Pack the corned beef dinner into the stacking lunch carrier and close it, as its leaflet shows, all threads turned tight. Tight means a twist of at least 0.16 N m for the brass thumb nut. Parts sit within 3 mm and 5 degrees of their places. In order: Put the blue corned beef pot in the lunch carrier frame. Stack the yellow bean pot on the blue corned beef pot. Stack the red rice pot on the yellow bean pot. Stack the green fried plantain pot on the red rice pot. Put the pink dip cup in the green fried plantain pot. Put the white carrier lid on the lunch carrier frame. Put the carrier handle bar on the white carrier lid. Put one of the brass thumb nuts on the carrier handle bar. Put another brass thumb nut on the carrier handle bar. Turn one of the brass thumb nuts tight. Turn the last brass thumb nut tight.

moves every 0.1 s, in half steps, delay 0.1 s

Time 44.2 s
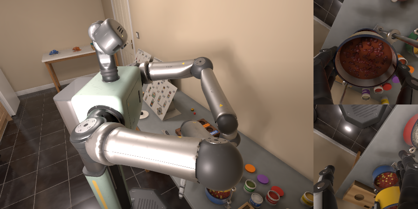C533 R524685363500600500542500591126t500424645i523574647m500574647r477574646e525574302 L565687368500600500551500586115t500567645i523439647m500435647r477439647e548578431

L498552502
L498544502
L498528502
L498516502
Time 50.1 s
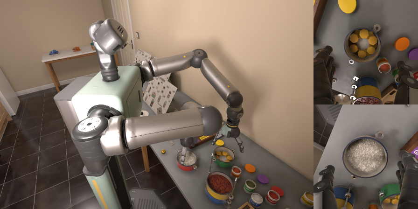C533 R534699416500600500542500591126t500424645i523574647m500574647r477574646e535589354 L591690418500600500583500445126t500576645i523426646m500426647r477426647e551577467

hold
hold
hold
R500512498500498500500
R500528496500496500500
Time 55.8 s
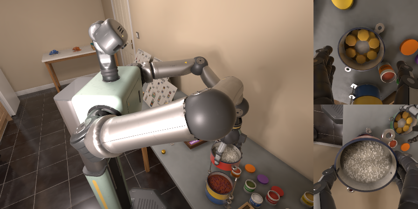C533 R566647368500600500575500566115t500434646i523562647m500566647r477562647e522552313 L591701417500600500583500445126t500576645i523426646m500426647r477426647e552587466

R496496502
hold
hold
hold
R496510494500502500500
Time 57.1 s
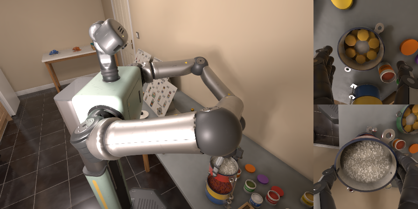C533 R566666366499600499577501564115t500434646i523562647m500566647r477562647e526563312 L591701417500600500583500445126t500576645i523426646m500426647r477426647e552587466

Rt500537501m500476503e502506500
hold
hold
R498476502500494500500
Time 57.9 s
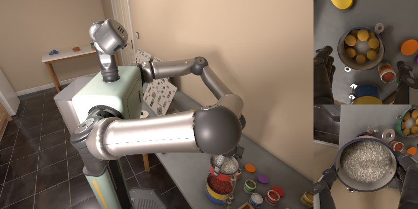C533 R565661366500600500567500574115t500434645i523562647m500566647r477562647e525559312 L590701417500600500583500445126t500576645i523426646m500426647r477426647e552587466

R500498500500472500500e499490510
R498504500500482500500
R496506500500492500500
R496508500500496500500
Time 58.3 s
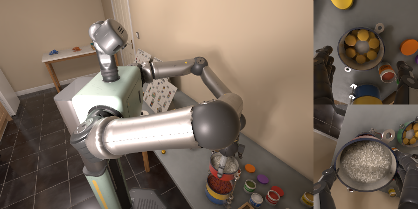C533 R566662366500600500553500584115t500434645i523562647m500566647r477562647e525558313 L591701417500600500583500445126t500576645i523426646m500426647r477426647e552587466

R498508500
R498504500
hold
hold
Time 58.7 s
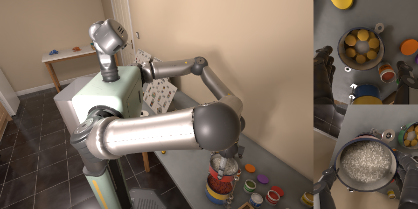C533 R566664366500600500552501585115t500434645i523562647m500566647r477562647e525559313 L591701417500600500583500445126t500576645i523426646m500426647r477426647e552587466

R496516500
R496540500
R498556500
R498564500
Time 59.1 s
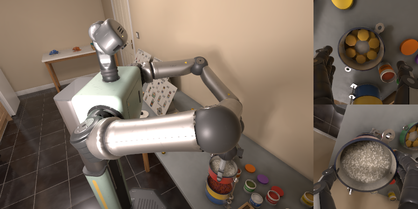C533 R566670366500600500552501585115t500434645i523562647m500566647r477562647e527565314 L590701417500600500583500445126t500576645i523426646m500426647r477426647e552587466

R496562500e515540511
R496554500e513534513
R496536500e509528509
R496522500e506520504
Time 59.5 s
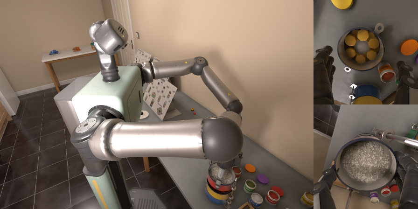C533 R566684366499600499552501585115t500434645i523562647m500566647r477562647e530572315 L591701417500600500583500445126t500576645i523426646m500426647r477426647e552587466

R498514500e504512504
R498512500e504510506
R498506500
hold
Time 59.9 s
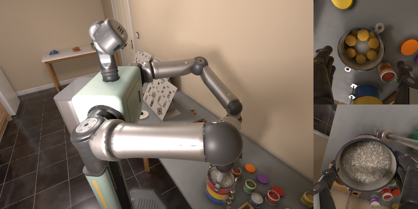C533 R566687366500600500552500585115t500434645i523562647m500566647r477562647e530574316 L590701417500600500583500445126t500576645i523426646m500426647r477426647e552587466

R496502500500500500500
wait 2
R496504500t500528503i500484502m500483503r500483502
Rt500509502i500495501m500494501r500494501
Rt500499500i500501500m500501500r500501500
hold
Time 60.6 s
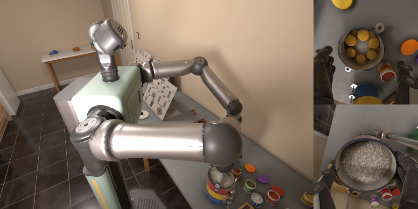C533 R566688366500600500552500585117t500432645i523562647m500567647r477562647e530574315 L590701417500600500583500445126t500576645i523426646m500426647r477426647e552587466

Ri500501500m500501500r500501500
Rt500500501i500501500r500501500
Rt500498501i500503501m500503501r500503501
Rt500494500i500508500m500505500r500507500
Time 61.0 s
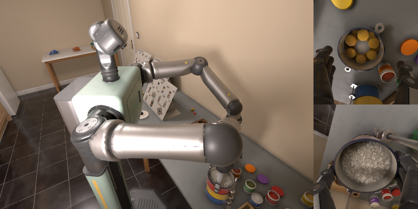C533 R566688366500600500552500585122t500430645i523565647m500569647r477565647e530574316 L591701417500600500583500445126t500576645i523426646m500426647r477426647e552587466

R498498500t500492500i500508500m500505500r500509500
Rt500495500
Rt500499500i500502500
Ri500501500
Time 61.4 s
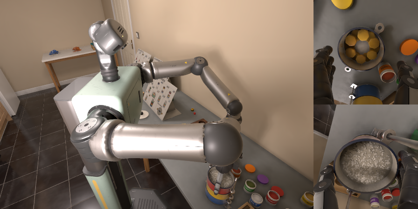C533 R566688366500600500552500585126t500424645i523574647m500574647r477574647e530574316 L591701417500600500583500445126t500576645i523426646m500426647r477426647e552587466

Rt500501500
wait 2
R498486500 L493512510500496500500
R498472500 L491524515500494500500
R498452500 L491536515500494500500
R498434500 L493542512
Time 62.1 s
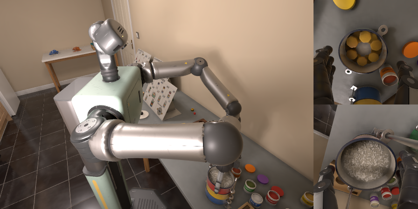C533 R566684366500600500552500585126t500424645i523574647m500574647r477574647e529571315 L590704419500600500585500447126t500576645i523426646m500426647r477426647e552590467

R498416498e484448497 L494540506500498500500
R498404500500502500500e480440499 L496530500
R498402500500508500500 L498516500
R498414500500518502500
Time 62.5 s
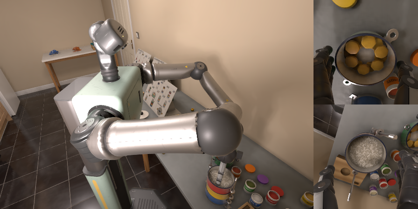C533 R566665367501600500553499585126t500424645i523574647m500574647r477574647e525559312 L589713420499600500586501448126t500576645i523426646m500426647r477426647e552595466

R498452500500536502500
R498488500500552502500
R498506500498548500500
R498506500498536500500e506508504
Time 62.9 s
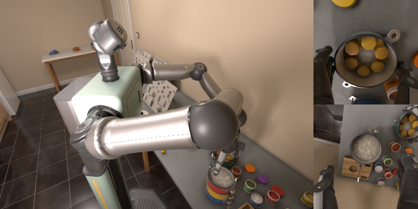C533 R565657366500600500572500569126t500424645i523574647m500574647r477574647e524558311 L589713420500600500586500448126t500576645i523426646m500426647r477426647e552595466

R496502500500518500500
hold
hold
hold
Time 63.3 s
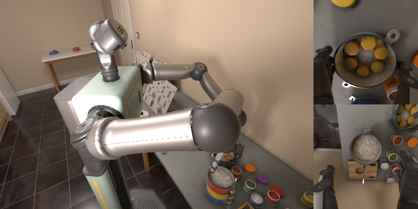C533 R566658366500600500583500556126t500424645i523574647m500574647r477574647e524558311 L589713420500600500586500448126t500576645i523426646m500426647r477426647e552595466

Lt500498500i500502500m500502500r500502500
Lt500494500i500505500m500505500r500505500
Li500505500m500505500
Lt500496500i500505500m500504500r500504500
Lt500496500i500505500m500504500r500504500
Li500505500m500504500r500504500
Lt500502500i500505500m500499500r500504500
Li500504500r500504500
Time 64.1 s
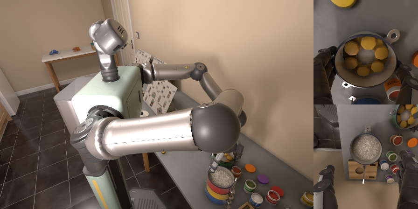C533 R566658366500600500583500556126t500424645i523574647m500574647r477574647e524558311 L589713420500600500586500448123t500571645i523438647m500431647r477437647e552595466

Li500501500r500504500
Lt500493502i500503501m500503501r500502501
Lt500477504i500510502m500511502r500508502
Lt500463503i500518502m500519503r500516502
Lt500460502i500521502m500520503r500521502
Lt500461501i500523502m500522503r500522502
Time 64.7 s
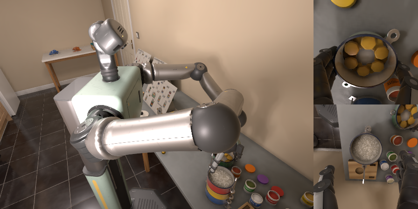C533 R566658366500600500583500556126t500424645i523574647m500574647r477574647e524558311 L589713420500600500586500448115t500566646i523438647m500434647r477437647e552595466

Lt500462501
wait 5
L498498502
hold
hold
hold
Ri500502499r500501499
Ri500509496r500509496
Ri500514493r500516492
Ri500523486r500519490
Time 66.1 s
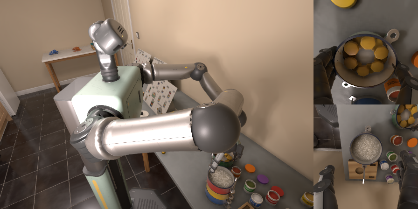C533 R566658366500600500583500556126t500424645i523579645m500574647r477579645e524558311 L589713420499600500586501448115t500566645i523438647m500434647r477437647e552595466

Ri500518488r500516490
Ri500512491r500511492
Ri500507494r500507494
Rr500504496
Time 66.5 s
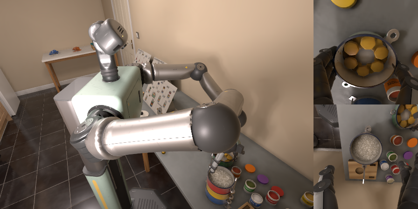C533 R566658366500600500583500556126t500424645i523599632m500574647r477598633e524558311 L589713420499600500586501448115t500566645i523438647m500434647r477437647e552595466

Rr500504496
R499494490t500504500m500496500r500505496 L498492500
R500482474t500507500m500493500 L498480500
R500468452t500510500m500490500 L498460500
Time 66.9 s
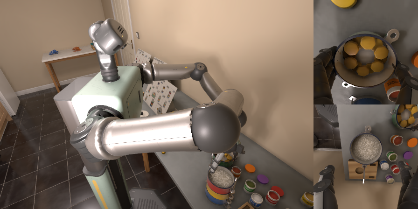C533 R566657365500600500583500556126t500426645i523602629m500572647r477599633e523558309 L589712421499600500586501448115t500566645i523438647m500434647r477437647e552594467

R501456430t500510500m500490500 L496440500
R502448416t500509500m500490500 L496418494500496500500
R502446412t500508499m500490499e461472457 L495402486500492500500
R502446412t500506499m500490499e461472461 L494398477500484500500
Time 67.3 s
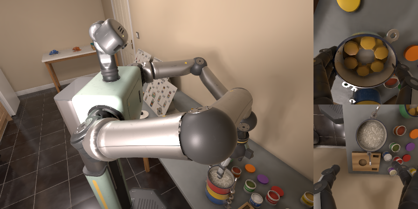C533 R567647349500600500583500556103t500438646i523602629m500559647r477601630e515552298 L589698420500600500587500450115t500566645i523438647m500434647r477437647e552584471

R502446412t500506500m500489500e460476465 L492398467500474500500
R502446414t500507500m500489500e462470477 L489404457500468500500
R502446414t500508500m500489500e461462485 L488406449500464502500
R504452424t500509500m500489500e469470490 L486408445500460502500e497458458
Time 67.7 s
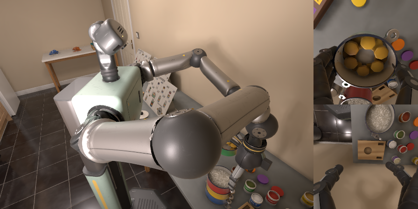C533 R567637332500600500583500556086t500444645i523602629m500547647r477601630e507547292 L588679413500600500594500465115t500566645i523438647m500434647r477437647e551576470

R500466444t500509500m500495500 L484412441500456500500e492444451
R499480466t500509500m500495500 L483414437500454500500e488440443
R499490488t500509500m500496500 L479420436500454500500t500463501m500523503e486448439
Rt500509500m500496500 L471426432500452500500e481446436
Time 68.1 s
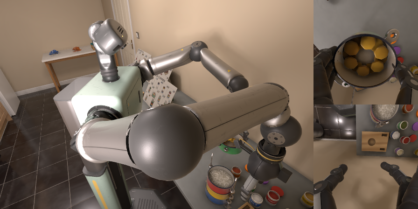C533 R568630319500600501583500556068t500453645i523602629m500538647r477601630e501543289 L585660400500600500600500498115t500566645i523438647m500434647r477437647e549564460

Rt500508500 L465436431500454502500e477450436
Rt500507499i500498502m500486498r500500499 L459444429500454502500e478462438
Rt500501500i500500499m500499500r500501499 L451454428500452500500e480472440
Rt500502500 L447470426500452500500e480480440
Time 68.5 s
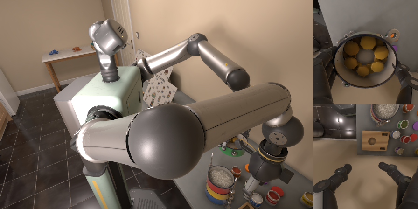C533 R568629319500600500583500556049t500463645i523602630m500529646r477600631e501543290 L577645382500600500593500538115t500566645i523438647m500434647r477437647e543552444

Rr500504496 L443490428498452500500e486496441
Ri500502498 L452510442498462500500e490504451
Ri500502498 L470528468500478500500e496512468
L487528489500490500500e503516482
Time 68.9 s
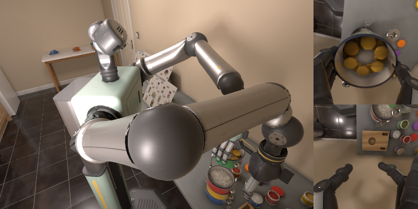C533 R568629319500600500583500556052t500464645i523599633m500534647r477600631e501543290 L566645368500600500577500564115t500566645i523438647m500434647r477437647e541552434

L496514502498496500500e504510494
Ri500502498
L498496504
hold
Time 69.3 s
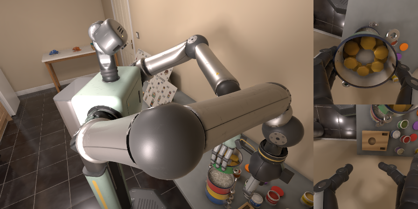C533 R568629319500600500583500556052t500464645i523597634m500534647r477600632e501543290 L566648367500600500574500567115t500566645i523438647m500434647r477437647e541553434

Ri500503498
hold
Ri500504497
Ri500504496
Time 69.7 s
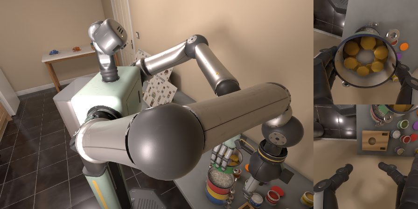C533 R568629319500600500583500556052t500464645i523599633m500534647r477600632e501543290 L566648367500600500575500567115t500566645i523438647m500434647r477437647e541553434

L498496506
Ri500503497
hold
L498500502
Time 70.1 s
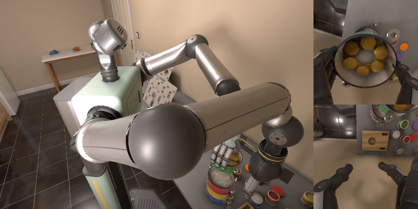C533 R568629319500600500583500556052t500464645i523599633m500534647r477600632e501543290 L566648367500600500575500567115t500566645i523438647m500434647r477437647e541552435

L497510508500502500500
L495524512
L495540512500502500500
L497552510500502500500
